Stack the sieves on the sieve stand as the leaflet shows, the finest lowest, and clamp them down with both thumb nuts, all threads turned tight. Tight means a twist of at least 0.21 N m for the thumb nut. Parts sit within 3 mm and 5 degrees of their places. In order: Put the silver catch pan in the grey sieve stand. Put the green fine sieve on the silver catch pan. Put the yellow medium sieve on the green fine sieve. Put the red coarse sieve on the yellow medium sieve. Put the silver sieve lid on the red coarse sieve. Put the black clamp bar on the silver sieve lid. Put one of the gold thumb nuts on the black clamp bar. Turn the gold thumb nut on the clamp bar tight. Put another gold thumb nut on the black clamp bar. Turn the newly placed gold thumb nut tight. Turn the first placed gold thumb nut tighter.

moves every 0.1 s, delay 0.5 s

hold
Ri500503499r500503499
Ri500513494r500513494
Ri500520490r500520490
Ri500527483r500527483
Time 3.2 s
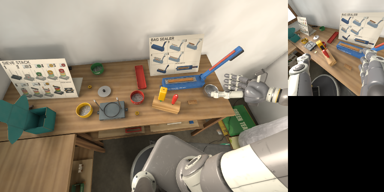C561 R597635336436555554575527561152t500408676i530590678m500590678r470590678e581528262

Ri500521485r500521485
Ri500514489r500514489
Ri500507494r500507494
hold
Rt500501500m500499500
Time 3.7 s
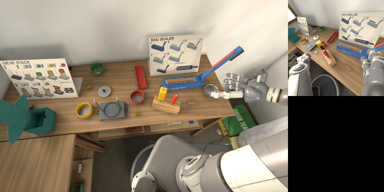C561 R597635336436555554575527561152t500408676i530606671m500590678r470606671e581528262

R502503502500502500500t500509500m500491500
R505508504499504499500t500512500m500488500
R509514506498506498500t500511499m500489499
R512517509497509497500t500509499m500490499
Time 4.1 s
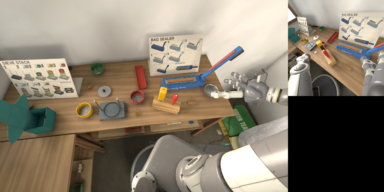C561 R597635336436555554575527561152t500407676i530623658m500590678r470623658e581528262

R514521511497511497500t500507500m500489500
R516524512497512496500t500507500m500488500
R517526513497513496500t500507500m500488500
R517526514497514496500t500507500m500488500
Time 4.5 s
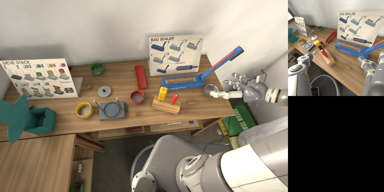C561 R598637337438556555577526559143t500415677i530624657m500581679r470624657e582528262

R518525514496514495500t500508500m500488500
R518525513496514495500t500508500m500488500
R517526513497514495500t500509500m500488500
R517527514497514495500t500509499m500488500
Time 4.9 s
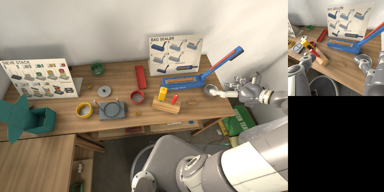C561 R605648343451561562587525543116t500426676i530625657m500566678r470625657e584530266

R517526514496514495500t500510499m500488500
R517525514496514495500t500510500m500488500
R517526514497514495500t500510500m500488500
R517526515497514495500t500511500m500488500
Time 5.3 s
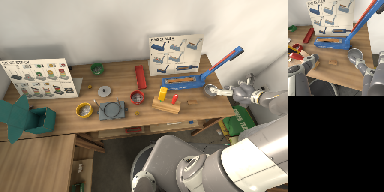C561 R614659349468567567595522524093t500434676i530625657m500551678r470625657e586533271

R518526515496514496500t500512500m500494500
R517526514496513496500t500512500m500495500
R517525514497513495500t500512500m500496500
R517525515497514495500t500512500
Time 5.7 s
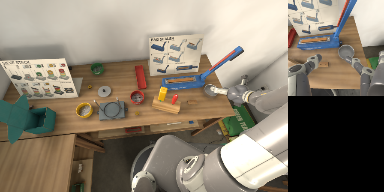C561 R622671355486572568599517503068t500445676i530625657m500537678r470625657e589537278

R517525515497514495500t500512500
R516524514497513495500t500503499i500500501m500494498r500500501
R515520513497511496500t500510497i500495505m500482494r500495505
R512517511498509496500t500502500i500499500m500498500r500499500
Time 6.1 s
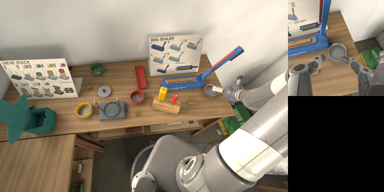C561 R630683362503576565598511483046t500458676i530625657m500528678r470625657e590543287

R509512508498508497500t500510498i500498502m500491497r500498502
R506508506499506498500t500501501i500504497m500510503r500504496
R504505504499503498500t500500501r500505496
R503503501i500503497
